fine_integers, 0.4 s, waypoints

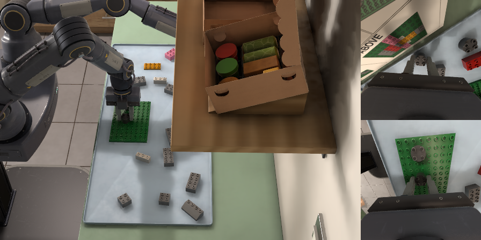R 416 1 32, 0 1 -100, 100 0 0, 30. L 683 152 25, 0 -1 -100, -62 -79 0, 30. Base. Camera 646 -1364 1449, -2 69 -72, 100 2 -1
41640,67,3185,-22203,-22203,-95,3006,68276,15246,2473,29654,-10259,81,3005,0,0,0

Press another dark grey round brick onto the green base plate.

41608,65,3324,-22183,-22217,-93,4306,68225,15307,2468,29642,-10274,76,0,23,-3,0
